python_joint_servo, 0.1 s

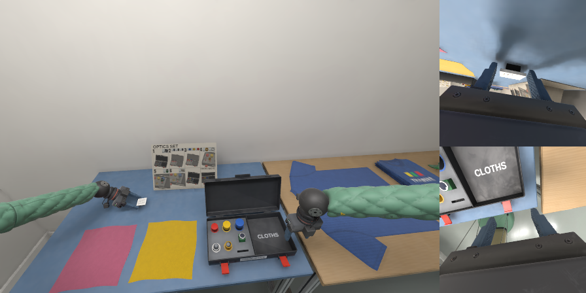R joints 93 65 -123 134 -112 67 -115, 503 -294 183, 0 0 -100, 13 -99 0, 70. L joints 55 62 -87 72 138 -51 -100, 764 508 23, 15 -69 -70, 98 21 0, 61. Torso joints 858. Base. Camera 152 4 837, 83 2 -55, 2 -100 0
right.servo_j([1.615, 1.138, -2.150, 2.335, -1.956, 1.173, -2.001])
right.gripper.move(0.070)
left.servo_j([0.954, 1.082, -1.518, 1.260, 2.409, -0.895, -1.747])
left.gripper.move(0.061)
torso.move(0.858)
base.move(0.000, 0.000, 0.000)

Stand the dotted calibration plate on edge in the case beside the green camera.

left.servo_j([0.957, 1.081, -1.523, 1.259, 2.400, -0.892, -1.740])
left.gripper.move(0.058)
